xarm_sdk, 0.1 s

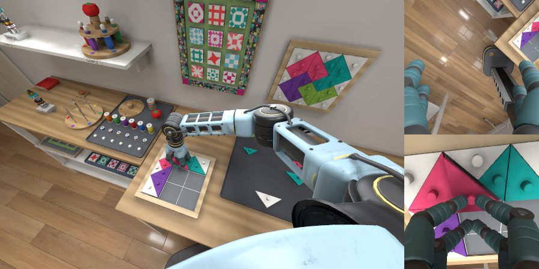R 474 -52 53, -9 7 -99, -70 -72 1, 7, tips 18 -12 130, 19 12 130, -19 6 130, -19 -5 131. L 472 392 552, 0 0 -100, 0 -100 0, 112, tips 19 66 131, 19 -66 131, -19 -66 131, -19 66 131. Base. Head -21 52. Camera 124 -26 686, 57 -22 -79, -36 -93 0
right.set_servo_cartesian([473.6, -51.5, 53.4, 179.3, 6.6, -44.4])
right.set_gripper_position(55)
right.move_thumb(18.5, -11.9, 130.3)
right.move_index(18.6, 11.5, 130.5)
right.move_middle(-18.6, 6.5, 130.3)
right.move_ring(-18.6, -4.8, 130.8)
left.set_servo_cartesian([472.1, 392.0, 552.4, 180.0, 0.1, 0.0])
left.set_gripper_position(850)
left.move_thumb(18.6, 66.1, 131.1)
left.move_index(18.6, -66.1, 131.0)
left.move_middle(-18.6, -66.1, 131.0)
left.move_ring(-18.6, 66.1, 131.0)
base.move(0.0, 0.0, 0.0)
head.move(-21.1, 52.0)

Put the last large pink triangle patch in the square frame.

right.set_servo_cartesian([474.4, -52.7, 47.2, 179.2, 6.7, -44.4])
right.set_gripper_position(0)
right.move_thumb(18.5, -4.7, 127.7)
right.move_index(18.6, 0.3, 125.7)
right.move_middle(-18.6, -5.0, 124.5)
right.move_ring(-18.6, 7.7, 124.6)
left.set_servo_cartesian([472.0, 391.9, 552.5, 180.0, 0.1, 0.0])
base.move(-0.2, -0.1, 0.0)
